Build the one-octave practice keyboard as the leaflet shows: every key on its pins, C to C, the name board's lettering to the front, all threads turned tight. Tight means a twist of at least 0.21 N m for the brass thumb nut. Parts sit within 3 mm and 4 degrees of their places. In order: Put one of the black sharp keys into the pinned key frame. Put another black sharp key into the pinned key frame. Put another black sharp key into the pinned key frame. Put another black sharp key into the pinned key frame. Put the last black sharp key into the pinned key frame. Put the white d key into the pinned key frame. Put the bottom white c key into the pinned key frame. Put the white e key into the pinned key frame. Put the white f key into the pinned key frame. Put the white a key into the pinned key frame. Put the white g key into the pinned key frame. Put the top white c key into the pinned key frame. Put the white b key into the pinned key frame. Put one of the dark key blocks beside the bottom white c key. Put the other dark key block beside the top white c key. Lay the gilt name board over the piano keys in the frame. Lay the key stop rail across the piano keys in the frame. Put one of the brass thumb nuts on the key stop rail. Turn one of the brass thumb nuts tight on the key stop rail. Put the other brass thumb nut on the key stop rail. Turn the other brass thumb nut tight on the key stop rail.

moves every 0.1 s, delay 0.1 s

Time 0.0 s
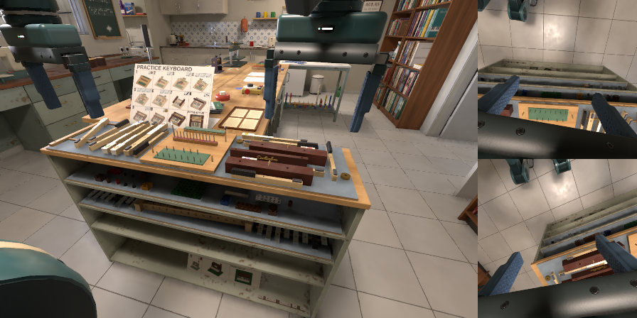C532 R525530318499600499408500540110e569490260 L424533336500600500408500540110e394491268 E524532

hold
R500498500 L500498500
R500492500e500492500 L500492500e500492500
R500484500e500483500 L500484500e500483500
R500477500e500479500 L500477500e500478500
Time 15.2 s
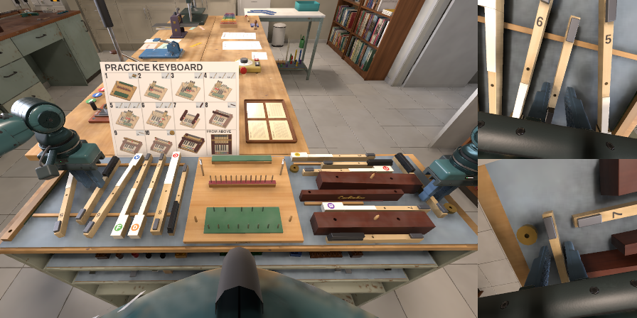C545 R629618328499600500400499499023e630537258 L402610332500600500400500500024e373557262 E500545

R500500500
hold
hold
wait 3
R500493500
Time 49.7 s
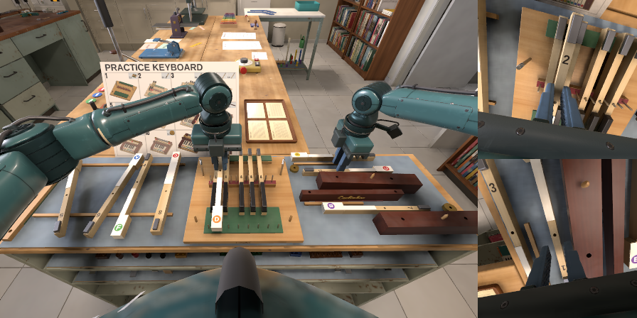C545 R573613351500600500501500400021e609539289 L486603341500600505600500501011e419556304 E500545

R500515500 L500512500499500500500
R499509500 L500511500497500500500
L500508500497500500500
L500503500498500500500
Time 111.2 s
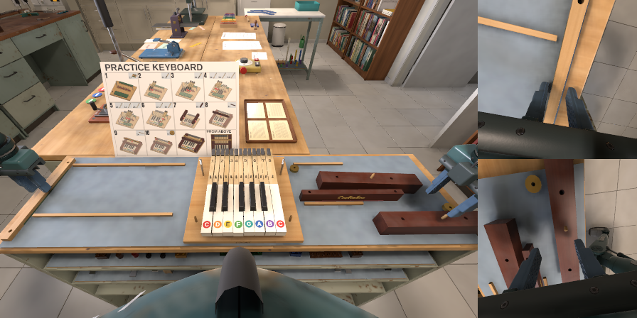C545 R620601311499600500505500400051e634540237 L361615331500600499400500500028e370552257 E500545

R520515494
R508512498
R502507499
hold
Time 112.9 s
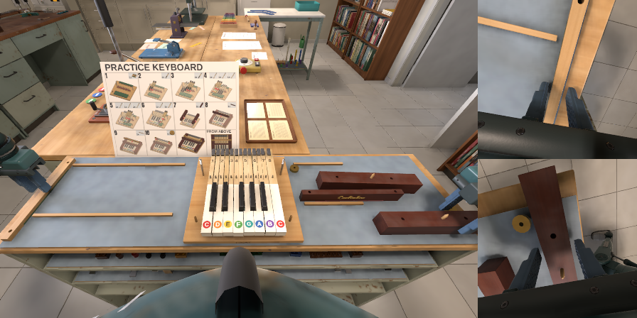C545 R627612308500600499502499400050e634541236 L361615331500600499400500500028e370552257 E500545

R500500500500500500460
R500500500500500500460
hold
hold
R500494500
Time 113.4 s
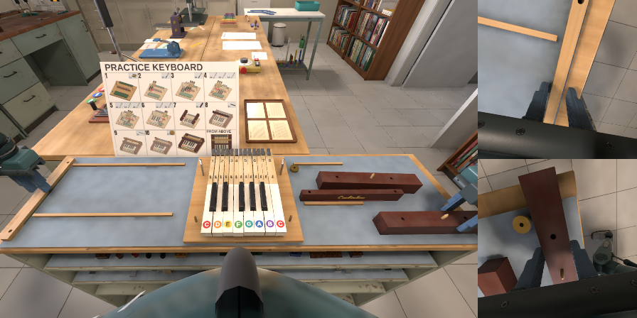C545 R627612308500600499502499400040e634541236 L361615331500600499400500500028e370552257 E500545

R499486500
R495472501
R489461503500498500500
R475459506500495500500
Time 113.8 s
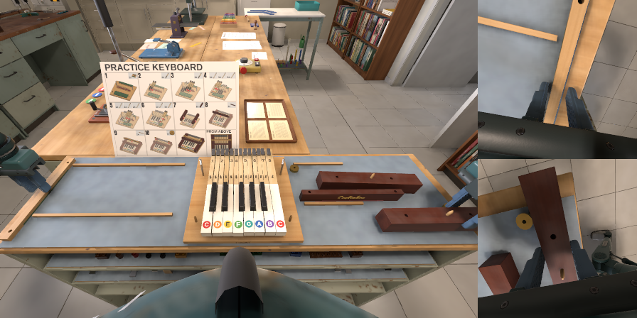C545 R626603308500600499502499400040e634540235 L361615331499600499400499500028e369552257 E500545

R461462508500492500500
R450472510500488500500
R444484511500485501500e497489529 Le499500500
R441493512500482501500
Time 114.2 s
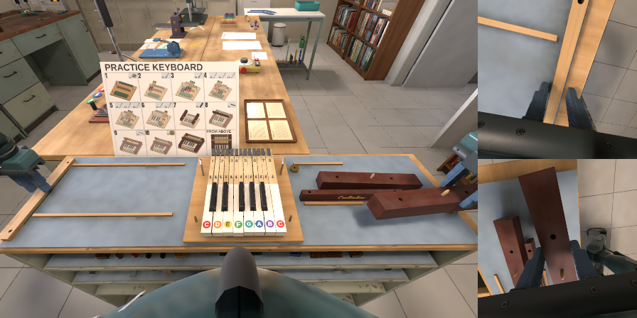C545 R608589312501600499517499401040e633537245 L361615331499600499400499500028e370552257 E500545

R442496513500480501500
R441500512500480501500
R441500512500480501500
R441499512500479501500
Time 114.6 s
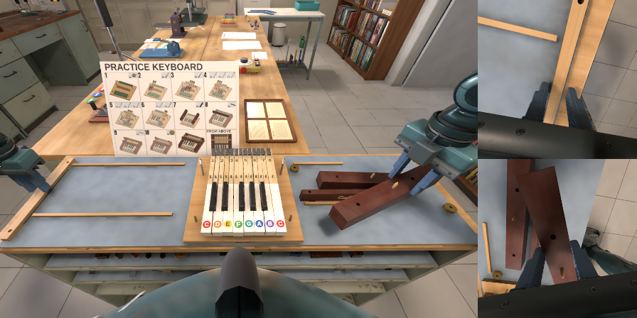C545 R582588318501600499545499411040e627531263 L361615331499600499400499500028e369552257 E500545

R441499512500479501500
R441500512500480501500e470488545
R441499513501480501500e465489544
R441499513501479501500e463492541
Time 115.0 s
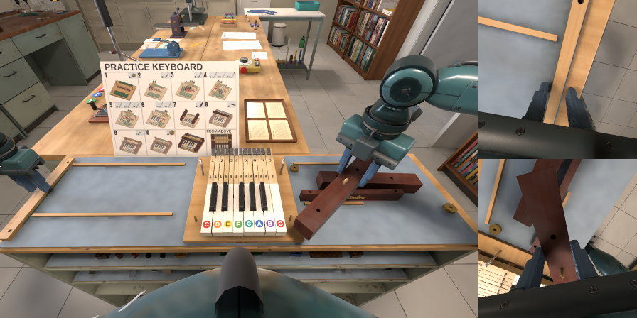C545 R555588323501600500571499430040e614527283 L361615331499600499400499500028e369551257 E500545

R442500512500479501500e458495539
R441500512500480500500e455497536
R441499513501480500500e453499532
R441499513501479501500e450500528
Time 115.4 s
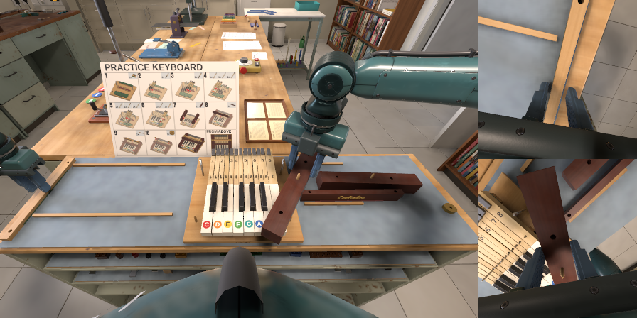C545 R529588328501600500590499456040e593525299 L361615331499600499400499500028e370551257 E500545

R442499512500480500500e449500523
R442499513500481500500e444502520
R441499513501482501500e445504515
R441499513501485501500e444505510
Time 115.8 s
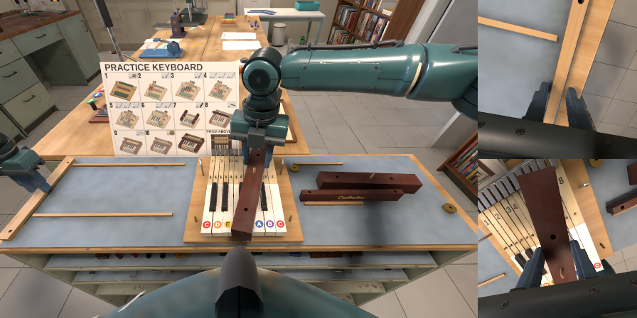C545 R503589334501600500599499485040e569527308 L361615331499600499400499500028e370552257 E500545

R444499513501489500500e443504505
R450500512501493500500e446505501
R457500510501496500500e454505497
R470500507
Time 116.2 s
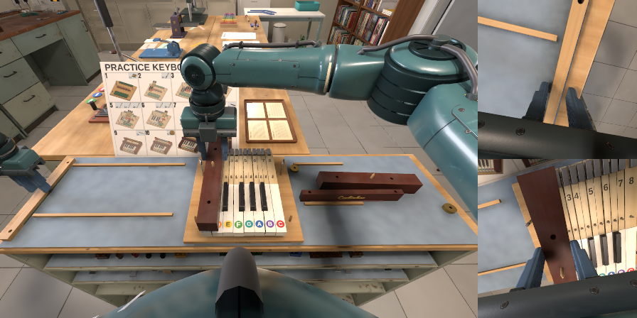C545 R479589338501600501600499500040e545529308 L361615331499600499400499500028e370552257 E500545

R483500505500500501500
R494500504 L500500500
R500500502500500500500
hold
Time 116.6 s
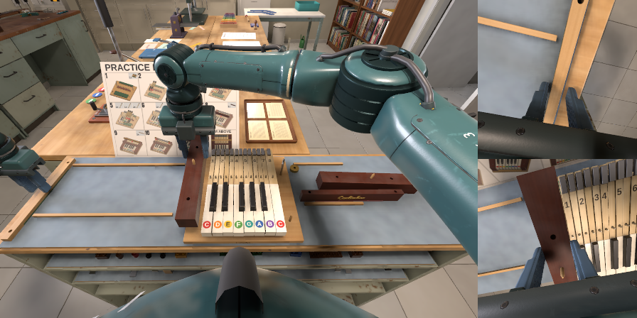C545 R472589340500600501600500501040e540530308 L361615331499600499400499500028e370552257 E500545

R501499500
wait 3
R501499500
hold
hold
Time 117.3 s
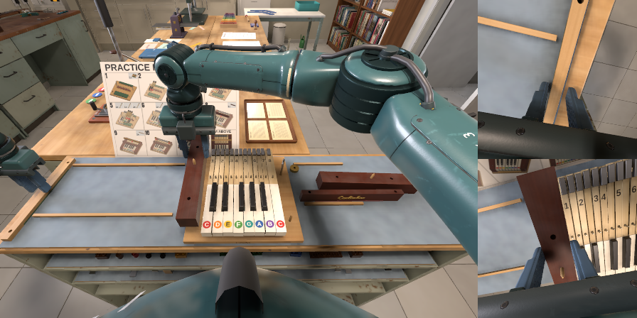C545 R472589340500600501600500501040e540530308 L361615331500600499400500500028e370552257 E500545

hold
R500498501496500500500
R500497501493501500500
R500497501495501500500
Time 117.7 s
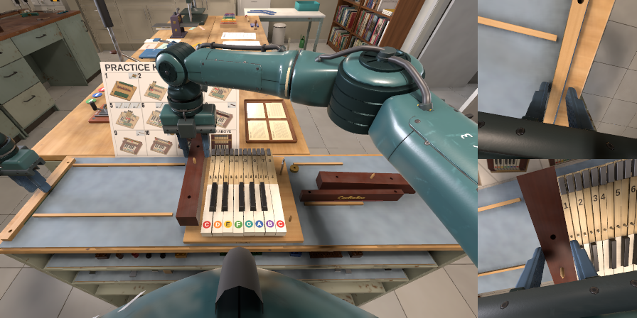C545 R473589340500600496600500501040e538531307 L361615331500600499400500500028e370552257 E500545

R500498500
hold
hold
R500502500
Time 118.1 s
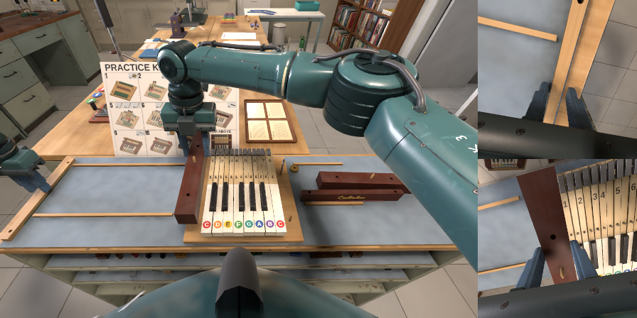C545 R473589340500600495600500500040e538531307 L361615331500600499400500500028e370552257 E500545

R500505499
R500506499
R500505499
R500504499
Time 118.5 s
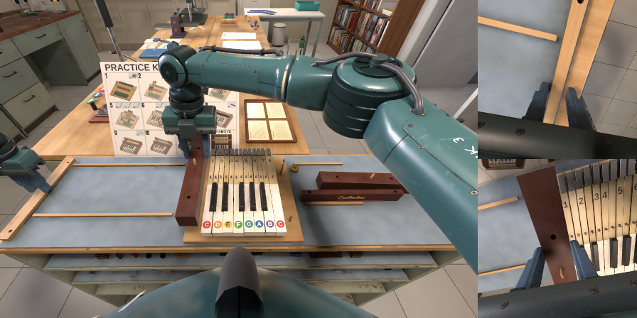C545 R472591340500600495600500500040e538532308 L361615331500600499400500500028e370552257 E500545

R500504500
hold
hold
hold
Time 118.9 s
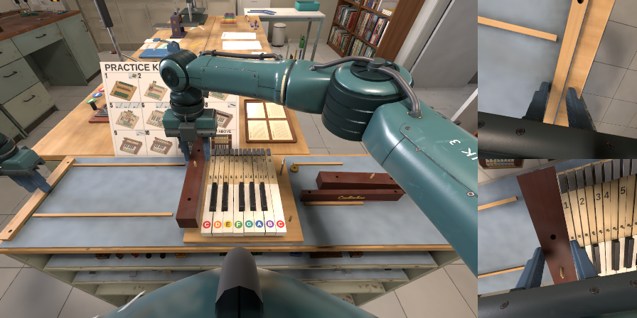C545 R472592340500600495600500500040e538533308 L361615331500600499400500500028e370552257 E500545

hold
hold
R500499499
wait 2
R500503499
R500508499
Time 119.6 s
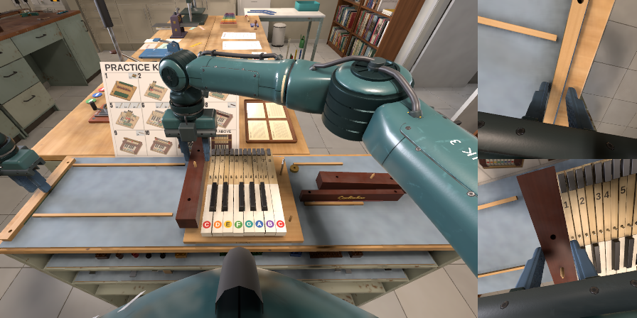C545 R472593340500600495600500500040e538534308 L361615331500600499400500500028e370552257 E500545

R500514500
R500517500499499500500
R500517500498499500500
R500516500497500500500e494507499
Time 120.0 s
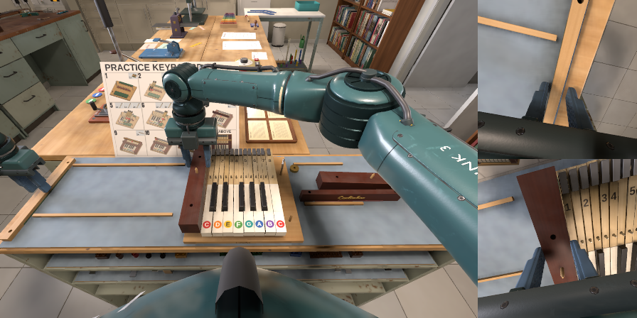C545 R472600340501600494600499501040e538538308 L361615331500600499400500500028e370552257 E500545

R500516500
R500514500
R500510500
R500506500
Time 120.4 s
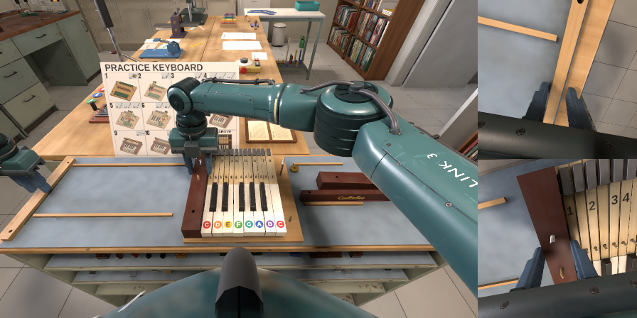C545 R472607340501600493600499501040e536541307 L361615331500600499400500500028e370552257 E500545

R500502500
hold
hold
R500502500500500500510
hold
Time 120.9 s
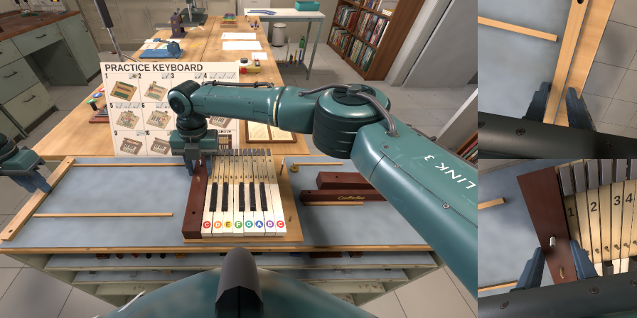C545 R472607340501600493600499501040e536541307 L361615331500600499400500500028e370552257 E500545

hold
hold
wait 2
R501500500
R501497500
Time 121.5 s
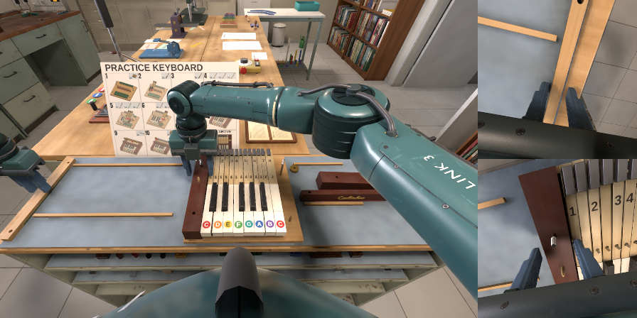C545 R472607340501600493600499501050e536541307 L361615331500600499400500500028e370552257 E500545

R500492500
R500487500
R505485500
R514484499500501500500
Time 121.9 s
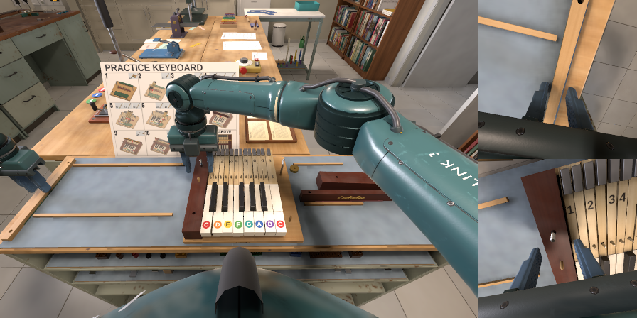C545 R473602340501600493600499501050e538539308 L361615331500600499400500500028e370552257 E500545

R528485500500503500497
R542489500500507500500e545487505
R553493500500512499500e554488502
R557496499500518499500e555493499
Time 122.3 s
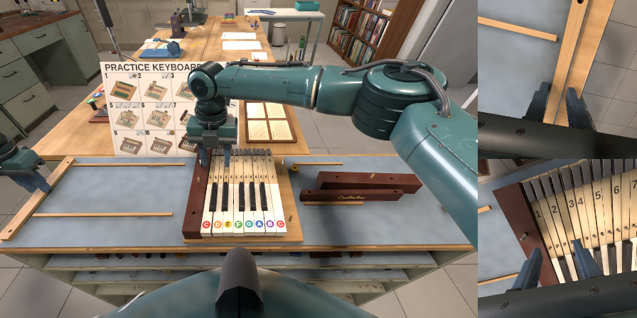C545 R490597340500600494600499490047e556533310 L361615331500600499400500500028e370552257 E500545

R558499499500522499500e555494494
R559501499500525498500e552494490
R558500500500526498500e550494486
R559500500501527498500
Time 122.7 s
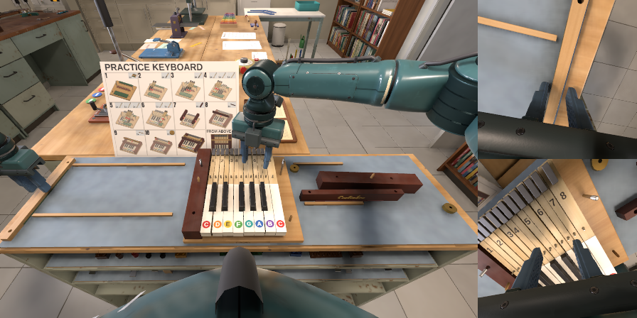C545 R516596340500600495589498455047e580531306 L361615331500600499400500500028e370552257 E500545

R559500500501527499500
R558500499500526499500
R558500499500526499500e539498476
R558500500501526499500e536497474
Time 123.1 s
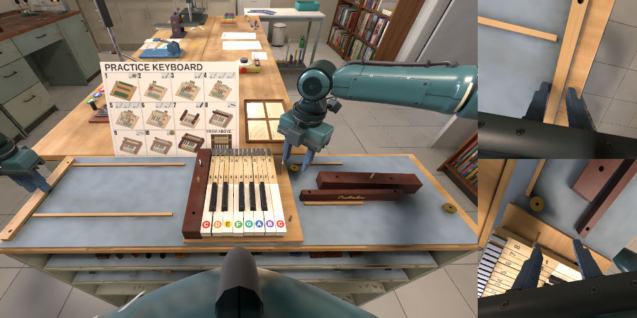C545 R542597340500600496564497423047e600530296 L361615331500600499400500500028e370552257 E500545

R558500500501526499500e533500473
R557500500501526499500e530501472
R557500500501526499500e528502471
R559501500500525499500e524504473
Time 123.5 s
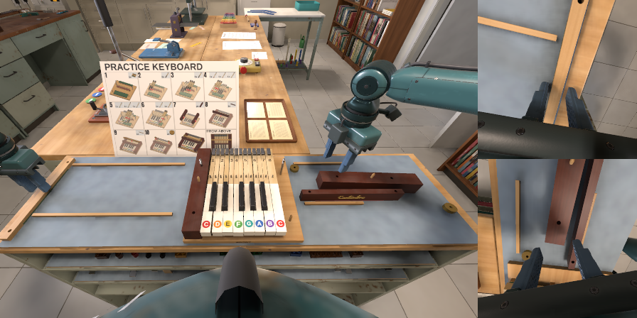C545 R568596340500600498528499404047e615530283 L361615331500600499400500500028e370552257 E500545

R558504500500522500500e520504475
R557507500501519500500
R550512500501513499500
R540519499500507499500
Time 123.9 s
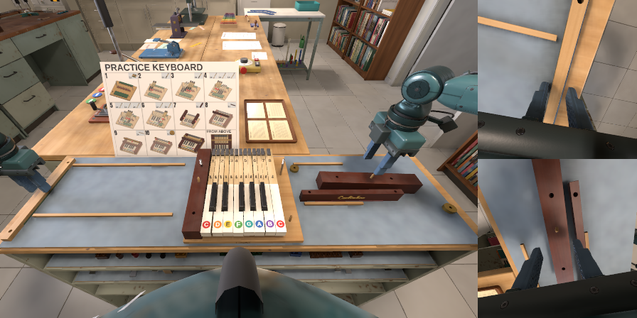C545 R592600340499600499500499400047e622533273 L361615331500600499400500500028e370552258 E500545

R526521499500504499500
R512517500
R503511500500500500500
hold
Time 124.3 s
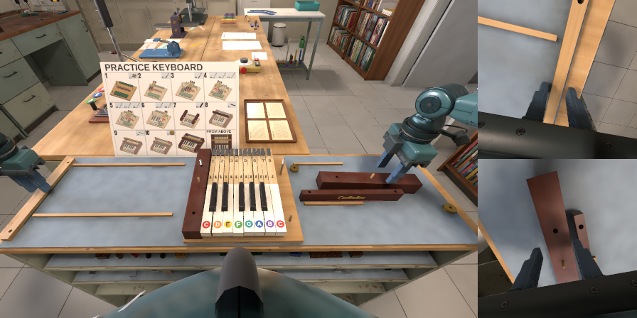C545 R600607340500600499496499400047e624536271 L361615331500600499400500500028e370552257 E500545

hold
hold
hold
R500502500
R499504500
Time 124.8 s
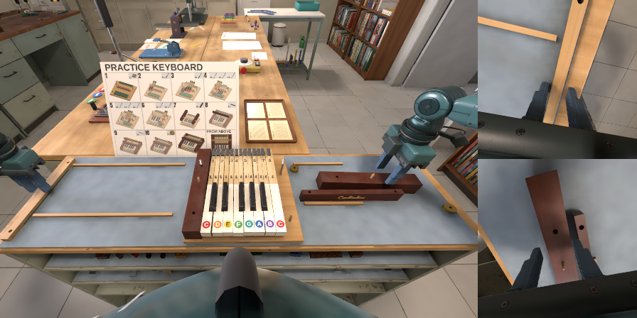C545 R599608340500600499496499400047e624536271 L361615331500600499400500500028e370552257 E500545

hold
R500502500
R500503500
R500506500
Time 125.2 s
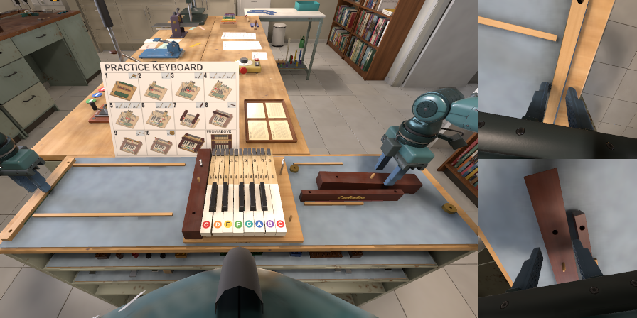C545 R599609340500600499496499400047e623537271 L361615331500600499400500500028e370552257 E500545

R500507500
R500507500
R500504500
hold
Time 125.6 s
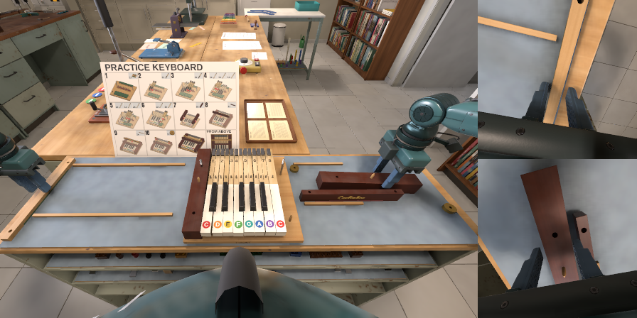C545 R599612340500600499496499400047e623538272 L361615331500600499400500500028e370552257 E500545

R500500500
hold
R500500500500500500460
R500500498500500500460
R500500498500500500460
R501500498500500500490
